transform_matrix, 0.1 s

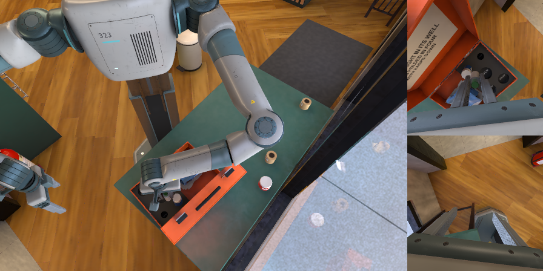R 422 -398 183, 0 0 -100, -97 -26 0, 100. L 497 4 169, -3 1 -100, -11 -99 -1, 26. Base. Camera 790 96 1103, -48 10 -87, 21 98 -1
right matrix: 0.261 -0.965 -0.004 0.422 -0.965 -0.261 -0.002 -0.398 0.001 0.005 -1.000 0.183; gripper: 0.100
left matrix: 0.993 -0.112 -0.025 0.497 -0.112 -0.994 0.009 0.004 -0.026 -0.006 -1.000 0.169; gripper: 0.026
base: 0.000 0.000 0.000

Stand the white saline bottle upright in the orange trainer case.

left matrix: 0.999 -0.051 -0.008 0.531 -0.051 -0.999 0.001 -0.027 -0.008 0.000 -1.000 0.121; gripper: 0.018
